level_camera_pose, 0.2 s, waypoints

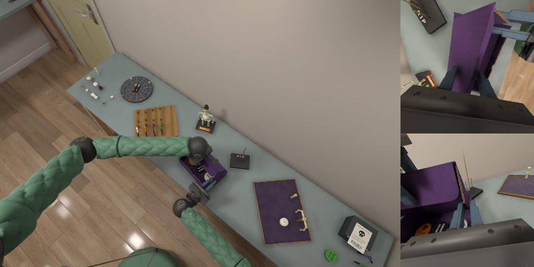R 58 1157 309, 71 21 67, 69 -3 -72, 14. L 9 1109 411, 11 99 9, -74 14 -66, 46. Base. Camera 1266, 0 89 45, 100 0 0
R514789327571521567569497428014 L502777353511599509426514434046 B500500500

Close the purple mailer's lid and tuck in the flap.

R509786320571521567569498428014 L502778352512599511426516435046
